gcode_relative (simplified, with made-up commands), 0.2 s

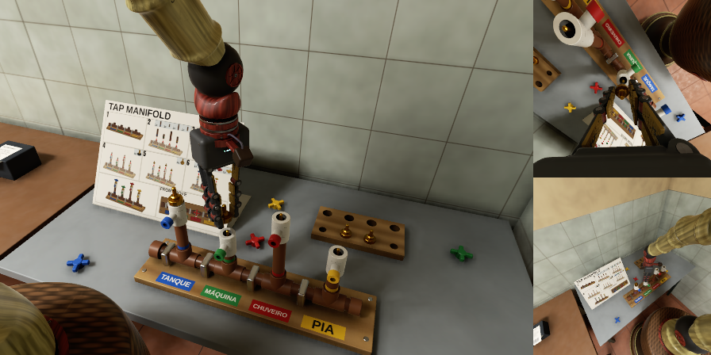R 341 -266 203, 0 0 -100, -54 84 0, 28. Base. Camera -177 -322 638, 82 -4 -57, -4 -100 2

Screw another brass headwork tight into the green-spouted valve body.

G91 G1 X0.0 Y0.0 Z0.0 A0.0 B0.0 C0.0 S1.0
